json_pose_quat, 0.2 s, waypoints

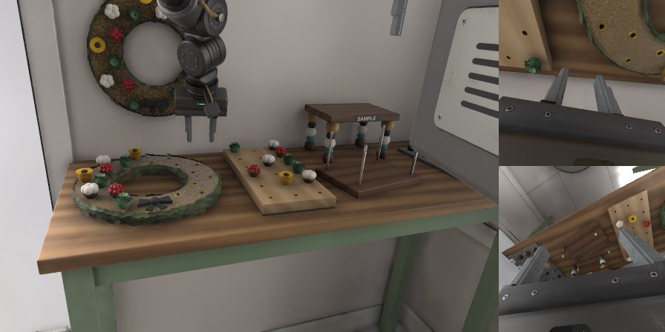R 457 -15 334, 0 0 -100, 0 100 0, 110. L 697 358 76, 38 3 -93, -7 100 0, 41. Camera -120 323 328, 92 -10 -37, -8 -100 5
{"right": {"position": [0.457, -0.015, 0.334], "rotation": [0.000, 0.000, 1.000, 0.000], "gripper": 0.110}, "left": {"position": [0.697, 0.358, 0.076], "rotation": [0.193, -0.032, 0.981, 0.007], "gripper": 0.041}}

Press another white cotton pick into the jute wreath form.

{"right": {"position": [0.457, -0.014, 0.334]}, "left": {"position": [0.713, 0.298, 0.075], "rotation": [0.200, -0.008, 0.980, 0.002]}}
